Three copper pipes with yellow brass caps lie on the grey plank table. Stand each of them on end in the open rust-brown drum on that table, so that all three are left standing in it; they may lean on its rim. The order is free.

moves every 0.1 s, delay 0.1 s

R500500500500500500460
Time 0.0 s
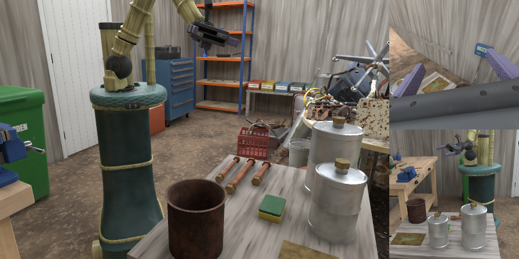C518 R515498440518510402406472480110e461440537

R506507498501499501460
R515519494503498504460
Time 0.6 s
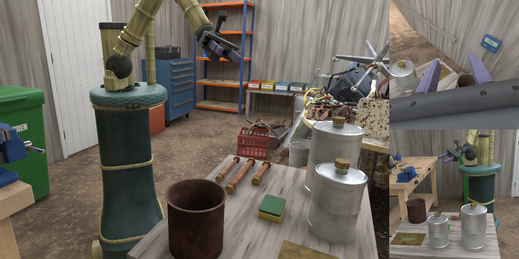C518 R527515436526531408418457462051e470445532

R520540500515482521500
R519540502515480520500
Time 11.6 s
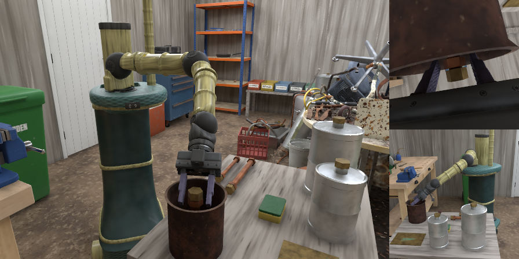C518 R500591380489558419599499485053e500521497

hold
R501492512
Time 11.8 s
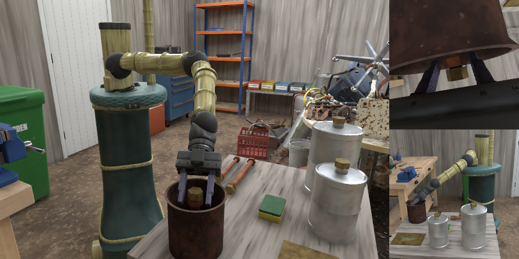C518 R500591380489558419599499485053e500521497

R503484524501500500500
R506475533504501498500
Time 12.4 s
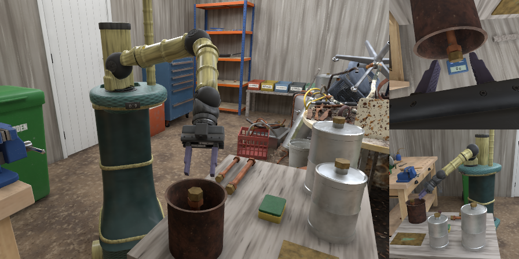C518 R504579399490570430598496483053e500495507

R507497534518503495500
R508500535518503494500
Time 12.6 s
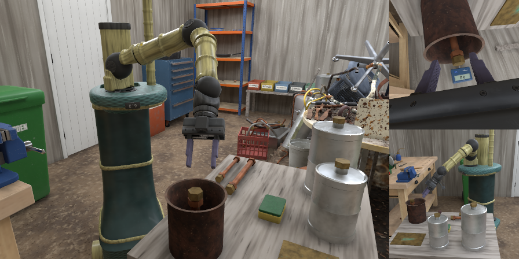C518 R505578406491579439598495479053e498489508

R508503535518504494500
R509506535518503494500
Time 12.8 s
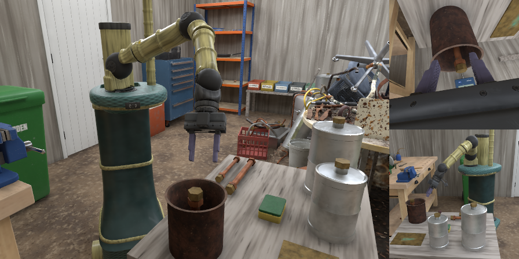C518 R506578414494587450597493476053e495484507

R510507536518503494500
R509509535518503495500
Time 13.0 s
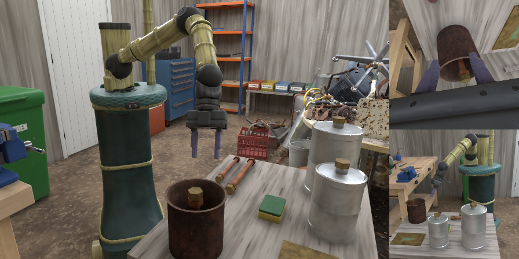C518 R509580422497593463596492473053e493481506

R509511534517503495500
R509512533517503494500
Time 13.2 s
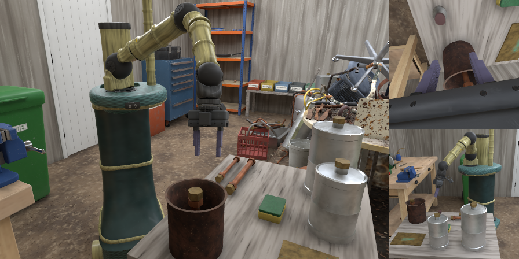C518 R511582430499597475595493470053e492479505

R508513533518503494500
R508514532518503494500
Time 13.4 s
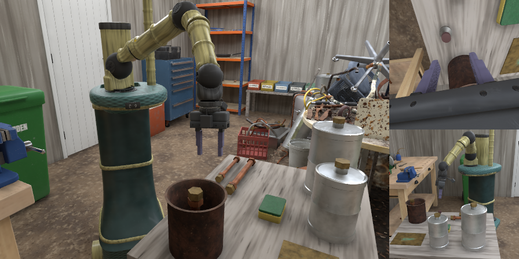C518 R512585437503599488594493466053e490479502

R509516531517503494500
R509517529517503495500
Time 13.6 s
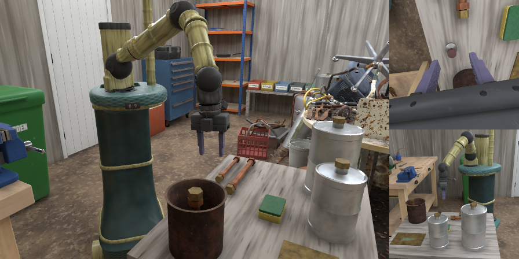C518 R514588444508600501593493463053e488479499

R509518528517503495500
R509519528518503494500
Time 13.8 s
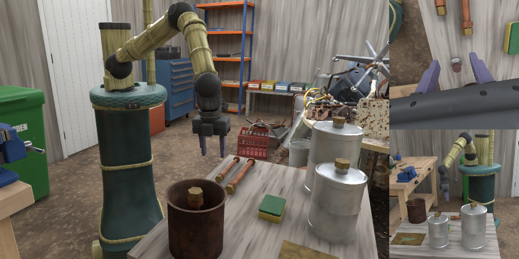C518 R516592451511598514592495460053e488482496

R508520527518503494500
R508524525517503494500
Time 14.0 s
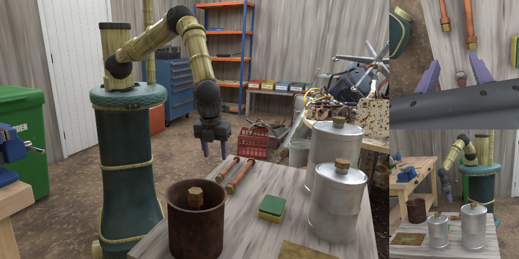C518 R518597457516595527590497457053e486486491

R508528524516503494500
R507529519512503496500
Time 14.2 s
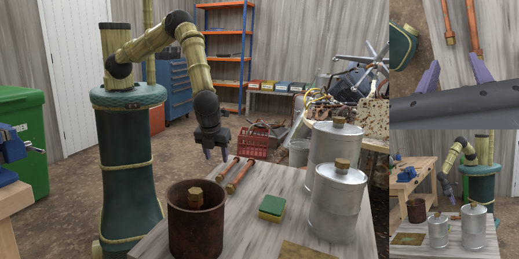C518 R520603462521590538589499455053e486492486

R505527513506502498500
R503516507502500499500
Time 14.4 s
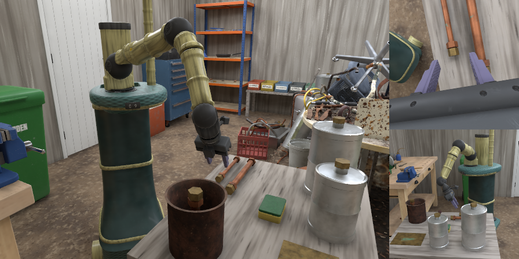C518 R521609466524586545588500453053e486497484

hold
R499499500
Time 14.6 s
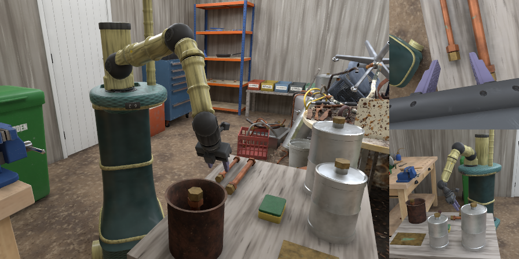C518 R522612467524586545588500453053e486499484

hold
R500501501
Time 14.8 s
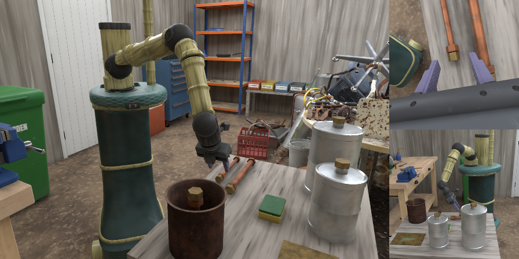C518 R522612467524586545588500453053e486498484

R502509505
R504519511
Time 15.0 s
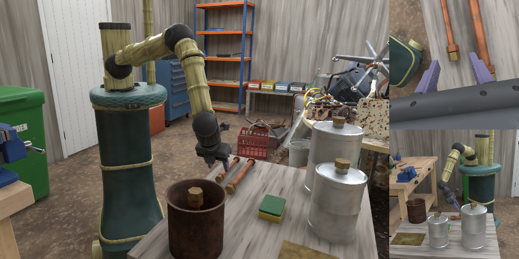C518 R522612468524586545588500453053e487499484

R506525514
R506525515
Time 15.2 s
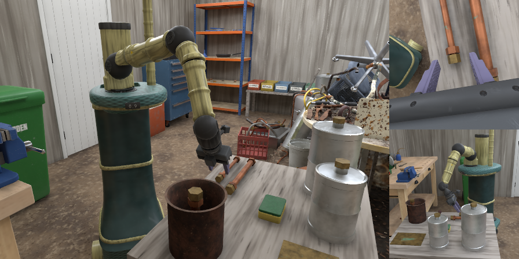C518 R523617470524586545588500453053e488503484

R505521511
R505514508
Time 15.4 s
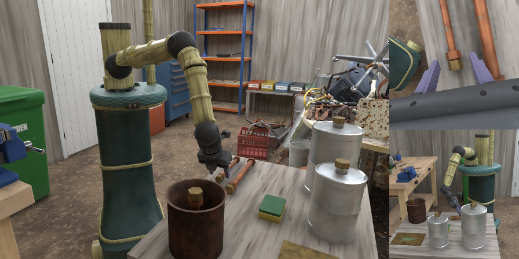C518 R524623474524586545588500453053e489507484

R503506504
R501501501
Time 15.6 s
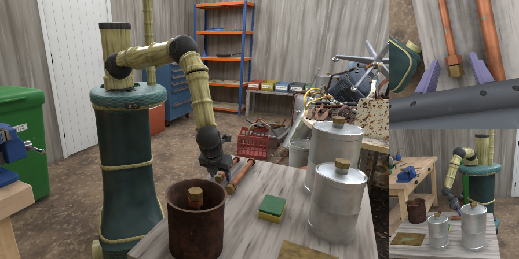C518 R525625475524586545589500454053e490508485

hold
hold
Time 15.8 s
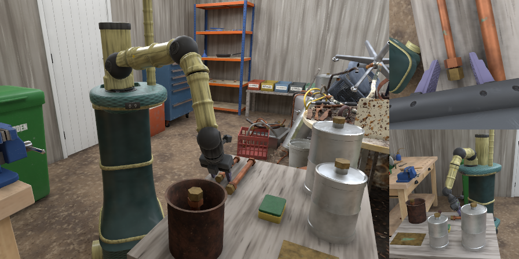C518 R525626475524586545589500453053e490508485

R499499500500500500460
R499499500500501500460
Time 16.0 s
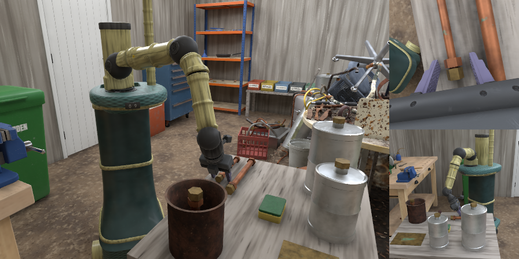C518 R525625475524586545589500454053e490508484

R499500500500501500460
R500500500500500500471
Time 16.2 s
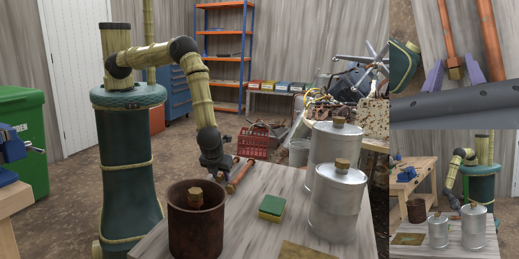C518 R525625475524586545588500453029e490508484

hold
hold
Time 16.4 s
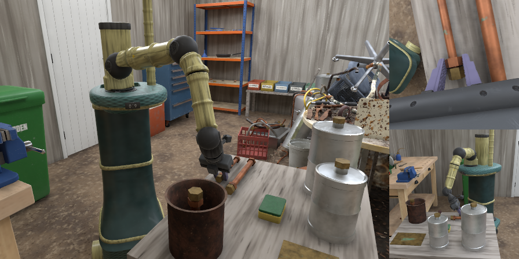C518 R525625475524586545588500453029e490508484

R500492499
R499478499
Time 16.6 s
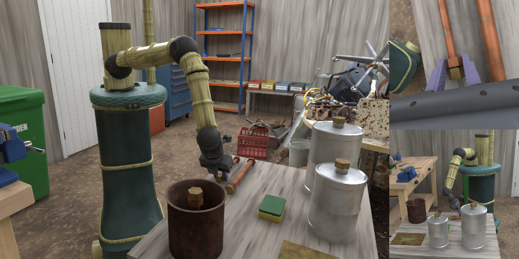C518 R525624475524586545588500453029e490507485

R497464496498499500500
R494454492494498502500
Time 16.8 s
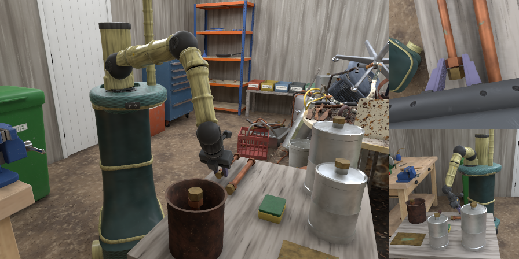C518 R525617474524587544589499454029e489500486

R492452488490498503500
R491457486486497504500
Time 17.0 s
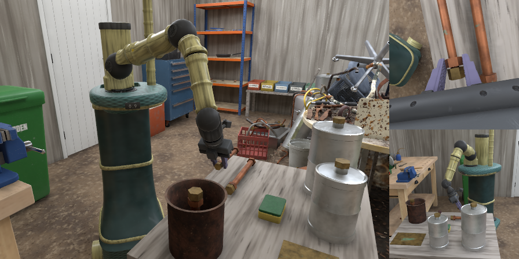C518 R523606471521590537589498455029e488490491

R490461484484496505500
R489463481483496505500
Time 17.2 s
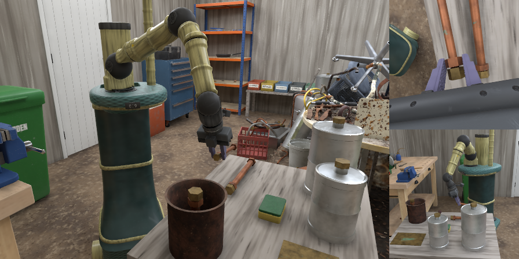C518 R521598468517595526591495458029e488481497

R488465478483496505500e500473528
R487466476484496505500e500477527
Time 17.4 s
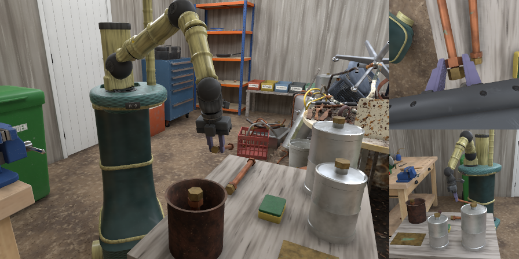C518 R518590463513598514592493462029e488475504

R487467476484496504500
R487467475483496504500
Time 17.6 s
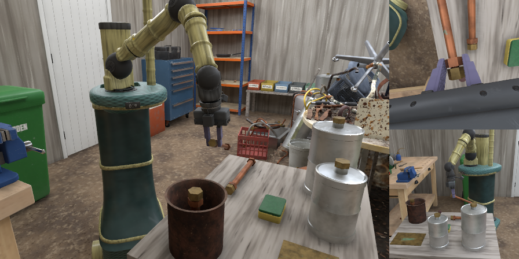C518 R515583457509600502594492466029e487470509

R487467474483496505500
R487468474483497505500
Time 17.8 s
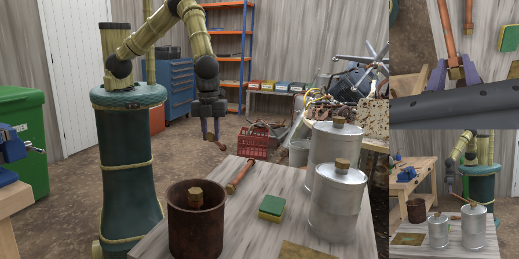C518 R512576452506599489595491470029e487466514

R487469473483496505500
R486470472483496505500
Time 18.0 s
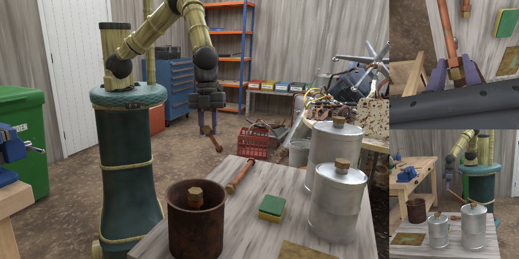C518 R510569445503597476596491474029e486464518

R486470470483496505500
R486471469483496505500
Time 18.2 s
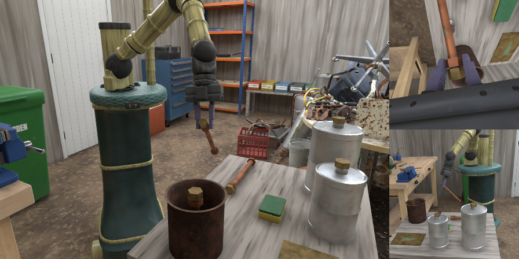C518 R506562439500593463597491478029e486462521

R486472468483496505500
R486472467483496504500
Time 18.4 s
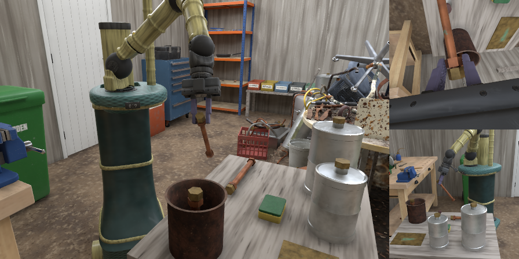C518 R503556432498587452598492482029e486462523

R486473467483497504500
R486474466483497505500
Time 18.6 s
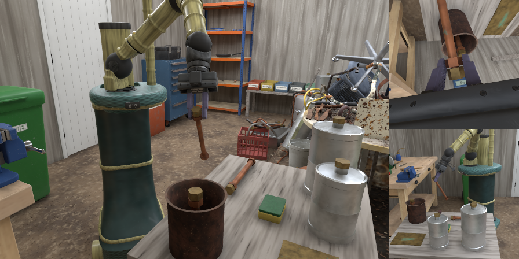C518 R500550424497580441599493486029e487462524

R488476465483496505500
R489477464483496505500
